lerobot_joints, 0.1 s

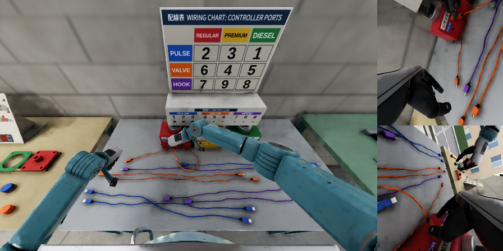R joints 59 6 -77 58 79 -40 -72, 528 71 87, 42 9 -90, -21 98 0, 13, tips 18 28 124, 17 68 125, 7 44 67. L joints -3 34 -9 127 5 -81 4, 392 343 132, 3 43 -90, -98 20 6, 15, tips 15 -25 124, 15 -68 125, 6 -44 74. Torso joints 404. Base. Head 0 46. Camera 119 0 662, 69 0 -72, 0 -100 0
{"right_j1.pos": 58.8, "right_j2.pos": 5.9, "right_j3.pos": -76.6, "right_j4.pos": 58.3, "right_j5.pos": 79.0, "right_j6.pos": -39.7, "right_j7.pos": -71.9, "right_grip.pos": 13, "right_thumb_x.pos": 18.4, "right_thumb_y.pos": 28.1, "right_thumb_z.pos": 124.1, "right_index_x.pos": 17.0, "right_index_y.pos": 67.6, "right_index_z.pos": 125.2, "right_middle_x.pos": 6.9, "right_middle_y.pos": 43.7, "right_middle_z.pos": 66.7, "left_j1.pos": -3.2, "left_j2.pos": 33.8, "left_j3.pos": -8.6, "left_j4.pos": 127.1, "left_j5.pos": 5.4, "left_j6.pos": -81.1, "left_j7.pos": 3.7, "left_grip.pos": 16, "left_thumb_x.pos": 14.8, "left_thumb_y.pos": -25.4, "left_thumb_z.pos": 123.9, "left_index_x.pos": 15.0, "left_index_y.pos": -67.7, "left_index_z.pos": 124.8, "left_middle_x.pos": 6.2, "left_middle_y.pos": -43.7, "left_middle_z.pos": 74.2, "t1.pos": 403.9, "forward.pos": 0.0, "left.pos": 0.0, "turn_left.pos": 0.0, "pan.pos": 0.0, "tilt.pos": 46.0}

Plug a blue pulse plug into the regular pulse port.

{"right_j1.pos": 56.3, "right_j2.pos": 17.5, "right_j3.pos": -77.2, "right_j4.pos": 77.9, "right_j5.pos": 65.0, "right_j6.pos": -35.1, "right_j7.pos": -50.5, "right_grip.pos": 16, "right_thumb_x.pos": 16.7, "right_thumb_y.pos": 25.7, "right_thumb_z.pos": 124.0, "right_index_x.pos": 15.3, "right_index_y.pos": 68.2, "right_index_z.pos": 125.5, "right_middle_x.pos": 5.9, "right_middle_y.pos": 43.2, "right_middle_z.pos": 72.6, "left_j1.pos": 4.2, "left_j2.pos": 25.4, "left_j3.pos": -18.4, "left_j4.pos": 123.4, "left_j5.pos": -4.2, "left_j6.pos": -88.9, "left_j7.pos": 6.5, "left_grip.pos": 16, "left_thumb_x.pos": 14.6, "left_thumb_y.pos": -25.3, "left_thumb_z.pos": 123.9, "left_index_x.pos": 14.8, "left_index_y.pos": -68.0, "left_index_z.pos": 124.9, "left_middle_x.pos": 6.1, "left_middle_y.pos": -42.9, "left_middle_z.pos": 74.3, "t1.pos": 403.8, "forward.pos": 0.2, "left.pos": 0.1, "turn_left.pos": 0.0, "pan.pos": 0.0, "tilt.pos": 46.0}
